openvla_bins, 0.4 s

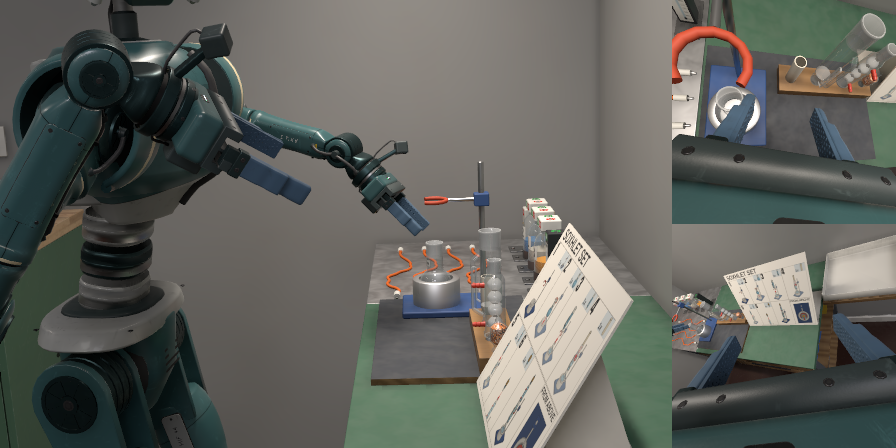R -55 -59 949, 79 40 46, 28 44 -86, 110. L 160 3 1799, 70 71 -11, -28 13 -95, 66. Base. Camera 580, -6 -98 -20

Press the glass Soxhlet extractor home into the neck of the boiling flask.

128 128 128 128 128 128 255 129 109 87 137 86 159 153 128 128 128
